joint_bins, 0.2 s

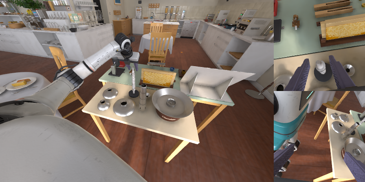R joints -8 81 50 123 -36 95 -55, 259 -244 438, 2 74 -67, 96 17 22, 128. L joints 65 50 -44 83 -131 87 36, 646 419 268, 52 16 -84, 29 -96 0, 50. Torso joints 387. Base. Head 34 42. Camera 140 46 603, 62 41 -67, 56 -83 0

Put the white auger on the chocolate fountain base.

128 128 128 128 128 128 128 255 128 128 128 128 128 128 128 20 128 128 128 128 128 128
